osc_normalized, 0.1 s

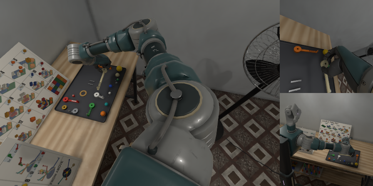R 528 -443 92, -1 -1 -100, -24 -97 1, 22, tips 15 28 124, 24 65 125, 7 66 125, -10 41 57, -22 42 51. Base. Head -62 58. Camera 86 -66 693, 25 -47 -85, -88 -47 0

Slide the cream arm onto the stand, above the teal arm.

[0.010, 0.058, 0.075, -0.004, -0.002, 0.112, 0.85, 0.000, 0.000, 0.000, 0.000, 0.000, 0.000, 0.000, 0.000, 0.000, 0.000, 0.000, 0.000, 0.000, 0.000, 0.000, 0.000, 0.000, 0.000, 0.000, 0.000]
